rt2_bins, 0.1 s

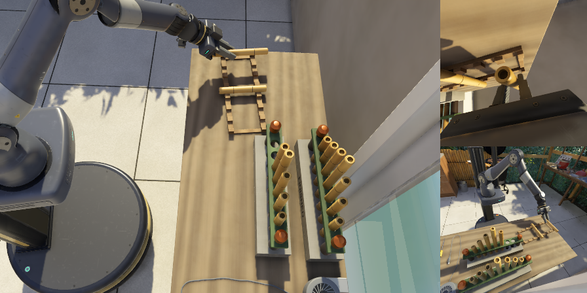R 679 311 57, 76 -6 -65, 5 100 -3, 21. Base. Camera 508 -436 903, 9 44 -89, 99 -15 3

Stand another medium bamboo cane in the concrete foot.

0 129 120 143 116 131 132 255 128 128 128
